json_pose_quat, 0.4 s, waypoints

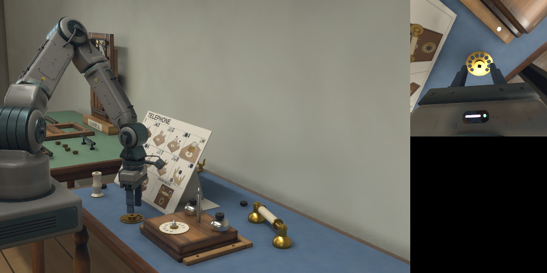R 409 56 45, 0 0 -100, -76 -64 1, 52. Base. Camera -276 -1235 606, 58 78 -23, 81 -59 2
{"arm": {"position": [0.409, 0.056, 0.045], "rotation": [0.002, 0.907, -0.422, -0.001], "gripper": 0.052}, "base": [0.000, 0.000, 0.000]}

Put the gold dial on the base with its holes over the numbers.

{"arm": {"position": [0.405, 0.059, 0.017]}}
